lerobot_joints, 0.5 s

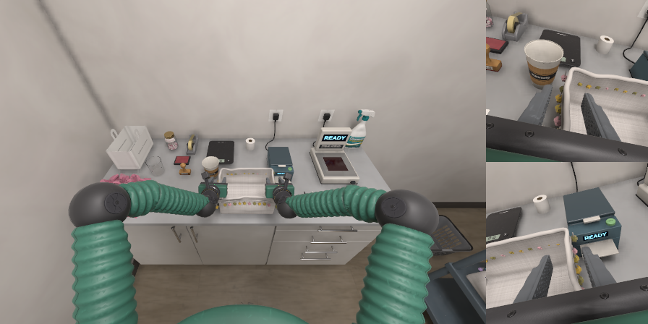R joints 31 54 46 114 25 -44 129, 680 -143 249, 86 2 -51, 3 -100 0, 47. L joints 20 50 38 112 25 -41 137, 684 115 249, 86 -4 -52, -5 -100 0, 47. Torso joints 731. Base. Head 0 45. Camera 118 0 931, 71 0 -71, 0 -100 0
{"right_j1.pos": 30.6, "right_j2.pos": 53.8, "right_j3.pos": 46.4, "right_j4.pos": 113.5, "right_j5.pos": 25.3, "right_j6.pos": -43.8, "right_j7.pos": 129.4, "right_grip.pos": 43, "left_j1.pos": 20.5, "left_j2.pos": 49.7, "left_j3.pos": 37.7, "left_j4.pos": 111.8, "left_j5.pos": 25.4, "left_j6.pos": -41.0, "left_j7.pos": 137.2, "left_grip.pos": 43, "t1.pos": 731.0, "forward.pos": 0.0, "left.pos": 0.0, "turn_left.pos": 0.0, "pan.pos": 0.0, "tilt.pos": 44.6}

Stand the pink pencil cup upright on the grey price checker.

{"right_j1.pos": 41.8, "right_j2.pos": 39.6, "right_j3.pos": 52.6, "right_j4.pos": 129.5, "right_j5.pos": 23.4, "right_j6.pos": -39.2, "right_j7.pos": 134.5, "right_grip.pos": 81, "left_j1.pos": 33.5, "left_j2.pos": 35.1, "left_j3.pos": 44.0, "left_j4.pos": 129.2, "left_j5.pos": 19.8, "left_j6.pos": -37.3, "left_j7.pos": 143.6, "left_grip.pos": 81, "t1.pos": 731.4, "forward.pos": 0.0, "left.pos": 0.1, "turn_left.pos": 0.0, "pan.pos": 0.1, "tilt.pos": 44.7}
